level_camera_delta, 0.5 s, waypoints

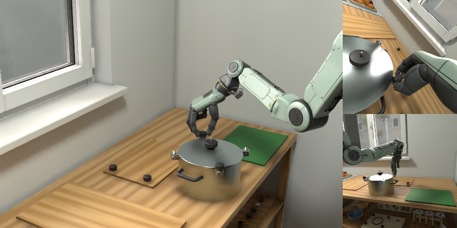R 133 724 1639, 1 100 0, -100 1 -2, 22, tips 19 35 148, 31 76 150, 8 76 150, -13 49 72. Base. Camera 1662, 1 37 93, 100 -2 0

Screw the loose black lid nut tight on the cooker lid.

R499500499501579501485t502510497i499494498m500495498r500501496 B500500500
